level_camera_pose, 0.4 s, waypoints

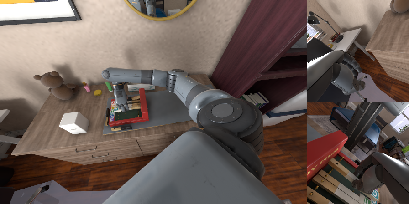R -189 558 384, 0 100 -1, 18 -1 -98, 7, tips 17 35 123, 25 58 124, 6 57 124, -13 42 57. L -625 474 -65, 0 100 2, 89 1 -46, 23, tips 17 -27 124, 25 -67 125, 6 -67 125, -14 -68 121. Base. Head -38 52. Camera 649, -2 79 61, 100 2 0
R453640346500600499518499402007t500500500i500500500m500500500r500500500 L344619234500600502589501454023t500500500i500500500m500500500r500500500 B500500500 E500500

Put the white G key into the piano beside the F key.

R453642346500600498522498402000t502522492i499489496m500488494r500501499 Lt500501500 E501500
